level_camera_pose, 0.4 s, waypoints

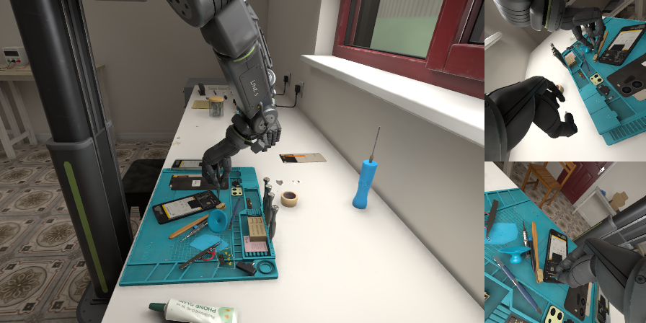R -54 355 582, 2 100 5, -100 2 -6, 1, tips 13 30 105, 19 40 105, 5 47 106, -8 35 52, -18 33 47. L 65 335 743, -6 100 0, -19 -1 98, 14, tips 14 -21 91, 14 -59 92, 5 -37 63, -8 -33 55, -18 -33 50. Base. Camera 1180, 1 45 89, 100 -2 0
R487589395502600505400502494001t500500500i500500500m500500500r500500500l500500500 L516584436494600500481499598014t500500500i500500500m500500500r500500500l500500500 B500500500

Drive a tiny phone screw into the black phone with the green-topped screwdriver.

R486589396503600504403502524000t499503499m500497499 Li499501500l500501500
